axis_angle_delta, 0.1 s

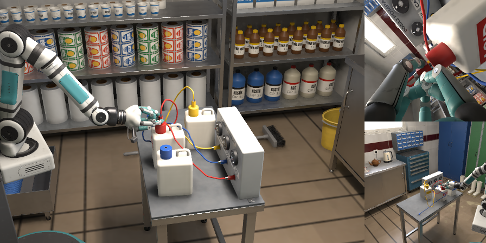R 589 -213 219, 95 -16 -26, 16 99 -2, 11, tips 0 -15 148, -15 4 116, 4 12 150, -8 11 147, 21 8 90. Base. Camera -87 -1579 1071, 43 75 -49, 86 -50 -1

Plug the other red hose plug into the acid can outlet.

position: 0.1 0.0 0.4; rotation: 0.71 0.66 0.24 0.3; gripper: 0.0; thumb: 0.0 1.9 -1.2; index: -0.2 0.3 -0.4; middle: -0.4 -1.4 -0.7; ring: 0.9 -1.4 -0.9; little: -0.1 -0.1 0.3
base: 0.0 0.0 0.0
